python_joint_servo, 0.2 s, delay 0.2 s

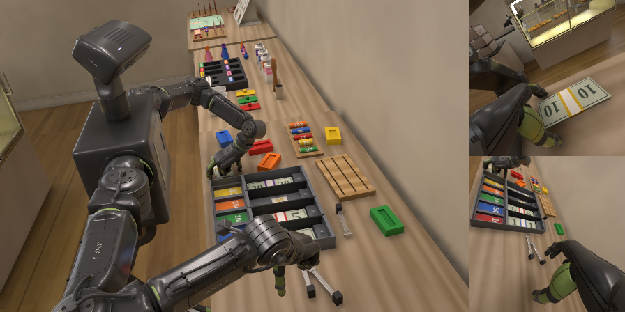R joints 82 97 -79 121 110 -59 -31, 353 -342 183, 0 0 -100, 63 78 0, 77, tips 15 1 124, 24 92 126, 6 93 125, -10 41 66, -22 39 59. L joints 60 60 -86 113 94 -107 -116, 260 315 17, -3 23 -97, 100 6 -2, 92, tips 15 1 125, 24 -104 123, 6 -109 125, -10 -41 64, -22 -40 56. Torso joints 454. Base. Camera 249 -911 847, 3 85 -53, 99 -12 -12
right.servo_j([1.430, 1.688, -1.383, 2.120, 1.921, -1.029, -0.545])
right.gripper.move(0.077)
right.move_thumb(0.015, 0.001, 0.124)
right.move_index(0.024, 0.092, 0.126)
right.move_middle(0.006, 0.093, 0.125)
right.move_ring(-0.010, 0.041, 0.066)
right.move_little(-0.022, 0.039, 0.059)
left.servo_j([1.054, 1.046, -1.492, 1.976, 1.648, -1.862, -2.021])
left.gripper.move(0.092)
left.move_thumb(0.015, 0.001, 0.125)
left.move_index(0.024, -0.104, 0.123)
left.move_middle(0.006, -0.109, 0.125)
left.move_ring(-0.010, -0.041, 0.064)
left.move_little(-0.022, -0.040, 0.056)
torso.move(0.454)
base.move(0.000, 0.000, 0.000)

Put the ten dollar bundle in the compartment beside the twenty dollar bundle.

right.gripper.move(0.076)
right.move_little(-0.021, 0.039, 0.059)
left.servo_j([1.055, 1.048, -1.491, 1.979, 1.647, -1.861, -2.020])
left.gripper.move(0.079)
left.move_thumb(0.015, 0.000, 0.125)
left.move_index(0.024, -0.094, 0.125)
left.move_middle(0.006, -0.094, 0.125)
left.move_ring(-0.010, -0.041, 0.066)
left.move_little(-0.021, -0.040, 0.059)
